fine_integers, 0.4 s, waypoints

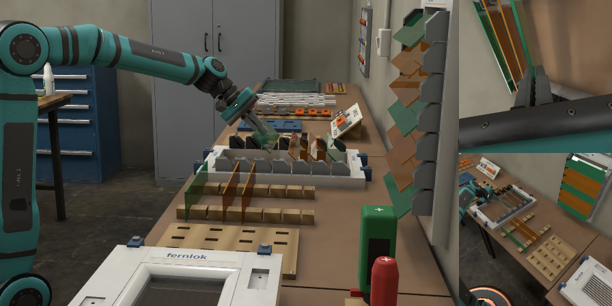R 730 242 116, 66 -25 -71, -68 21 -70, 4. Base. Camera 393 -1343 483, 14 96 -26, 99 -15 -1
73017,24213,11567,-15076,20852,-8896,353,0,0,0

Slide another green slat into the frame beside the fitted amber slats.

73615,23929,11026,-15038,20792,-8981,0,-14,-9,0
